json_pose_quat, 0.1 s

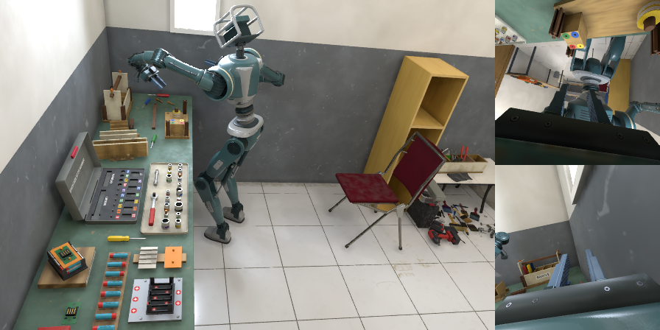R 397 -327 287, 94 29 20, 29 -96 0, 31. L 415 183 274, -82 -8 -57, 9 -100 1, 37. Base. Camera -745 1898 1143, 26 -79 -56, -92 -39 11
{"right": {"position": [0.397, -0.327, 0.287], "rotation": [0.115, -0.624, -0.094, -0.767], "gripper": 0.031}, "left": {"position": [0.415, 0.183, 0.274], "rotation": [0.024, 0.885, 0.037, -0.464], "gripper": 0.037}, "base": [0.000, 0.000, 0.000]}

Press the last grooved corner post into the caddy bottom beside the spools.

{"left": {"position": [0.433, 0.189, 0.265], "rotation": [-0.016, 0.899, -0.035, -0.437]}}
